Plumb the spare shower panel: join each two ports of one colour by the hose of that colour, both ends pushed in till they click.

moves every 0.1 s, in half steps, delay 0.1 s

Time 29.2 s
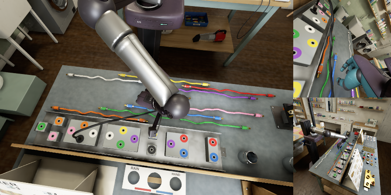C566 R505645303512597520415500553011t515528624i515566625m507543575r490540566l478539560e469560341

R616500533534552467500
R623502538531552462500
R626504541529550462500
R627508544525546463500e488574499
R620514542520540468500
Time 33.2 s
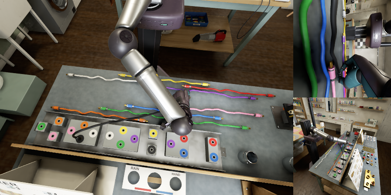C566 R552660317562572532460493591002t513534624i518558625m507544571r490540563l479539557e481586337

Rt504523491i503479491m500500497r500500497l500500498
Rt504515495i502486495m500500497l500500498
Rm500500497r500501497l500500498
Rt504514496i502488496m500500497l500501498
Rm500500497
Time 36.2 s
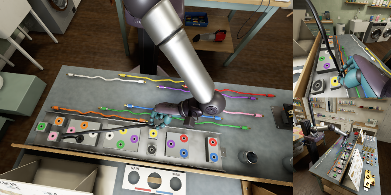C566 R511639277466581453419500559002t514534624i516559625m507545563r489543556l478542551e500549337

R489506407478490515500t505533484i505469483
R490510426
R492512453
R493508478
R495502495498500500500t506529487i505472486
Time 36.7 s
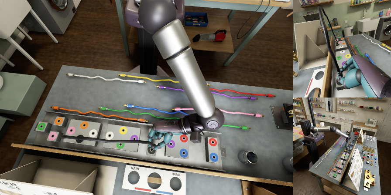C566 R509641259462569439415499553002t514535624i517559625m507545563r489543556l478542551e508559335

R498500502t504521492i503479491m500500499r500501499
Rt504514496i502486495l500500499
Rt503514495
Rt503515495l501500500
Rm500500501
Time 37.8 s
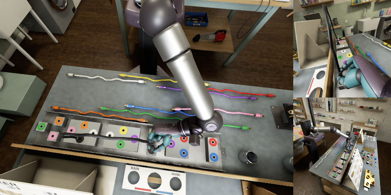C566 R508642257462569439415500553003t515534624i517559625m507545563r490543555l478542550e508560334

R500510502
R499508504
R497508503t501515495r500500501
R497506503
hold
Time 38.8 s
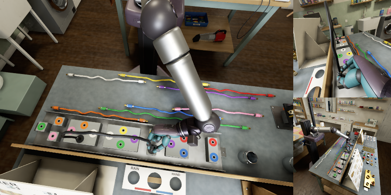C566 R508645257461569438415500553003t515534624i516558625m507545563r490543556l478542551e509563334

R500506502
R502508500
R502510500
R502514500
hold
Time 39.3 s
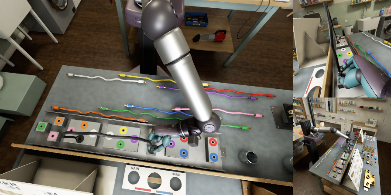C566 R508645257461569438415500553002t515535624i517559625m507545563r490543556l478542551e509563334

R500514502
hold
Rt502531486
hold
hold
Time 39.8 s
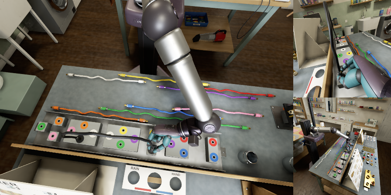C566 R508645257461568438415500553001t515535624i517559625m507545563r490543556l478542551e510564334

hold
Rt502530486i505469484
R500512502t501528487i504471485
R500502502t501526489i504473487
R500490502t501525489
R498482502t500524490i503474488
R498478502t501524490
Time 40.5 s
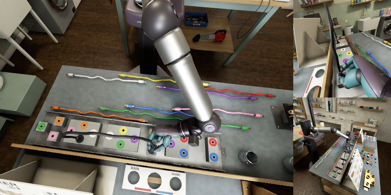C566 R509645257461569439415500553002t514535624i517559625m507545563r490543556l478542551e510563334

R497480503t502517494i502482493r500500499
Rt504509497i501489496
Ri501489496
hold
Rt503511497i501490496
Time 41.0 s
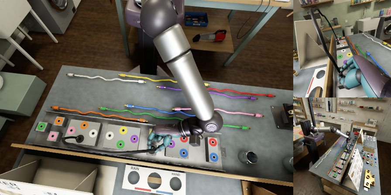C566 R509642257462569439415500553003t512533624i517559625m507545563r490543555l478542550e509561334

hold
hold
hold
hold
hold
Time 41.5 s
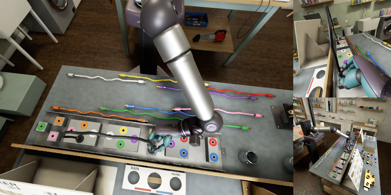C566 R509642257462569439415500553004t514533624i516559625m507545563r490543555l478542550e509561334

hold
hold
hold
R497500503
R495504505
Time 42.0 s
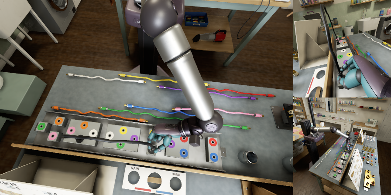C566 R509642257462569439415500553004t514533624i516559625m507545563r490543555l478542550e509561334

R495508505
R497510503
R498510502
R500508502
R497508503
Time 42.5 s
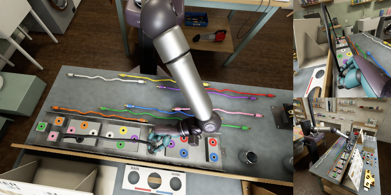C566 R508644257462569439415500553004t514533624i516559625m507545563r490543555l478542550e509562334

R499506504
hold
hold
R498500502
hold
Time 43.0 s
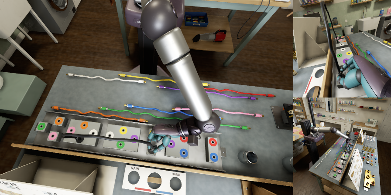C566 R508645258462569439415500553004t514533624i516559625m507545563r490543555l478542550e509563334

hold
R498502500
R498506498
R500510498t500513496i501489497
R500512500t500516495i502487496
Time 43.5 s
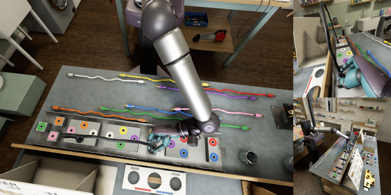C566 R508646257462569439415500553004t514533624i516559625m507545563r490543555l478542550e509563334

Rt501518494i503484494
Rt501520493i503481492
Rt502521492i504479491
Rt502524491i504477490
hold
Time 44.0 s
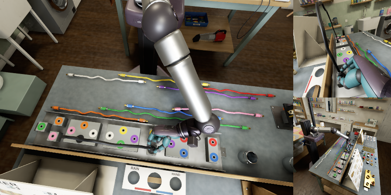C566 R508647257461569439415500553003t514534624i518559625m507545563r490543555l478542550e510565334

Rt502523491
Rt504523491
R497502503
R497490503
R497480503t506524491
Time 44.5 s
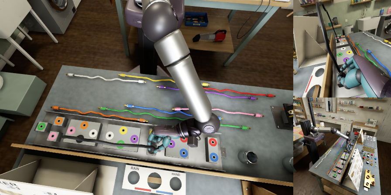C566 R508647257462569438415500553002t512535624i518558625m507545563r490543555l478542550e510564334

R497470503
R497466503t507521492i502480491
Rt507524491i503478490
R499492504t506517494i502485494
Rt504511497i501491497
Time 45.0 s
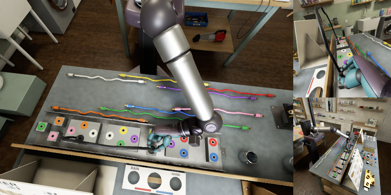C566 R508642257462569439415500553002t513534624i516558625m507545563r490543555l478542550e509561334

hold
hold
hold
hold
hold
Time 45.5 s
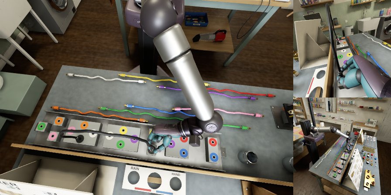C566 R508642257462569439415500553004t515533624i516559625m507545563r490543555l478542550e509561334

hold
Rt500512496
hold
hold
hold
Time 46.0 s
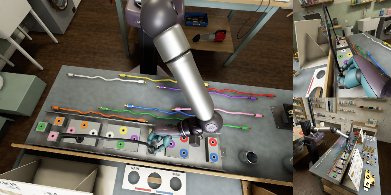C566 R508642257462569439415500553003t515533624i516559625m507545563r490543555l478542550e509561334

R497502503
R495506505
R495510505
R495510505
R497510503
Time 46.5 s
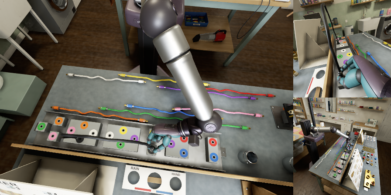C566 R508643257462569439415500553003t514533624i516559625m507545563r490543555l478542550e509561334

R497510503
R498508502
R498506502
hold
hold
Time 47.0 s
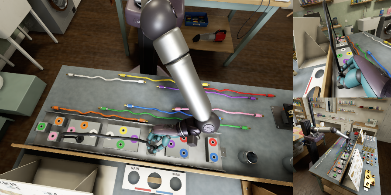C566 R508645257462569439415500553003t514533624i516559625m507545563r490543555l478542550e509563334

Rt500514496i502487496
Rt500516495i502485495
Rt500519493i503482493
Rt501522491i504479491
R502504500t502525490i505477490
